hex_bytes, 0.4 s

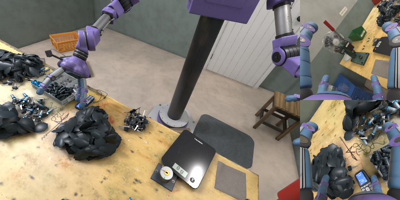R -320 516 508, -31 68 -66, 28 73 62, 195, tips 0 -110 179, 109 0 179, 0 109 179, -109 0 179. L 567 291 278, -92 12 -36, -37 0 93, 195, tips 0 110 179, 110 0 179, 0 -110 179, -110 0 179. Camera 616, 10 69 72, 99 -14 0

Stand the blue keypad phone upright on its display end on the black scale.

72C8387D2800800800000800800800800800800800800800800800800800800801800800800000800800800800800800800800800800800800
